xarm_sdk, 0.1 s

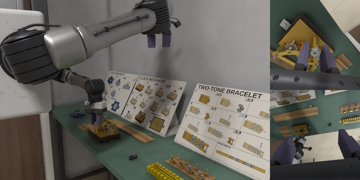R 607 22 452, 0 0 -100, 0 -100 0, 94. L 358 195 88, 0 -1 -100, -60 80 0, 26. Base. Camera -39 -776 424, 53 83 -17, 84 -54 -2
right.set_servo_cartesian([606.5, 21.6, 451.7, -180.0, 0.0, 0.0])
right.set_gripper_position(850)
left.set_servo_cartesian([357.8, 195.1, 87.8, -179.8, -0.3, -143.2])
left.set_gripper_position(233)
base.move(0.0, 0.0, 0.0)

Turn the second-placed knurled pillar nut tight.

right.set_servo_cartesian([606.6, 21.6, 451.7, -180.0, 0.0, 0.0])
left.set_servo_cartesian([358.0, 194.7, 87.9, -180.1, -0.1, -115.5])
